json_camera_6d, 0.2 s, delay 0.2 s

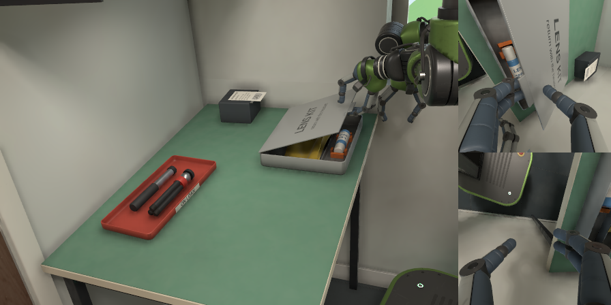R 496 -107 1359, -6 86 50, -99 -12 9, 59, tips 0 -39 145, 12 38 146, -12 38 146. L 326 -132 1260, -31 56 77, -65 -71 27, 26, tips 0 22 146, 12 -21 147, -12 -21 147. Base. Camera 668, -11 -87 -48
{"right": {"position": [0.496, -0.107, 1.359], "rotation": [-0.138, 0.494, -0.859, -0.989, -0.119, 0.091], "gripper": 0.059, "thumb": [0.000, -0.039, 0.145], "index": [0.012, 0.038, 0.146], "middle": [-0.012, 0.038, 0.146]}, "left": {"position": [0.326, -0.132, 1.260], "rotation": [-0.696, 0.413, -0.587, -0.648, -0.714, 0.265], "gripper": 0.026, "thumb": [0.000, 0.022, 0.146], "index": [0.012, -0.021, 0.147], "middle": [-0.012, -0.021, 0.147]}, "base": [0.000, 0.000, 0.000]}

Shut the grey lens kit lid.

{"right": {"position": [0.496, -0.107, 1.359], "rotation": [-0.138, 0.494, -0.858, -0.989, -0.119, 0.090], "gripper": 0.060, "thumb": [0.000, -0.039, 0.145], "index": [0.012, 0.038, 0.146], "middle": [-0.012, 0.038, 0.146]}, "left": {"position": [0.352, -0.072, 1.285], "rotation": [-0.699, 0.416, -0.582, -0.640, -0.728, 0.248], "gripper": 0.026, "thumb": [0.000, 0.022, 0.146], "index": [0.012, -0.021, 0.147], "middle": [-0.012, -0.021, 0.147]}, "base": [0.000, 0.000, 0.000]}
